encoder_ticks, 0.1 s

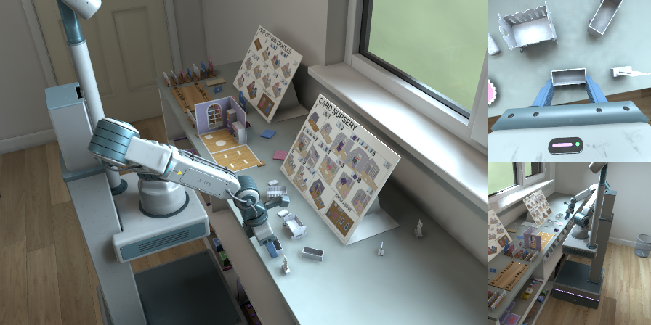R joints -58 -47 -106 131 -61 36 1, 287 -336 735, 29 -3 -96, -14 -99 -1, 55. Torso joints 341. Base. Camera -110 -1229 1710, 29 77 -57, 92 -38 -5
1393,1517,843,3543,1354,2455,2057,55,341,0,0,2048

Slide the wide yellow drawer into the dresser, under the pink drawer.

1408,1520,869,3542,1377,2470,2043,52,341,0,0,2048
